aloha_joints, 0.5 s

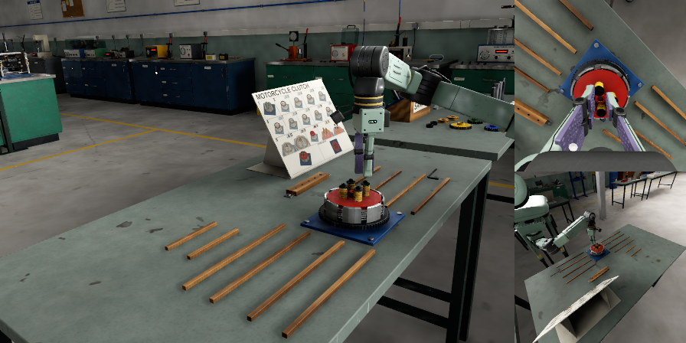R joints -19 106 -76 88 106 -105 -124, 447 478 139, 0 0 -100, -82 57 -1, 18. Torso joints 607. Base. Camera -206 1265 468, 77 -55 -31, -59 -80 -4
[-0.330, 1.858, -1.320, 1.536, 1.856, -1.826, -2.162, 0.15, 0.607, 0.000, 0.000, 0.000]

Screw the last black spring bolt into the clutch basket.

[-0.312, 1.835, -1.345, 1.576, 1.843, -1.784, -2.152, 0.15, 0.608, 0.000, 0.000, 0.000]
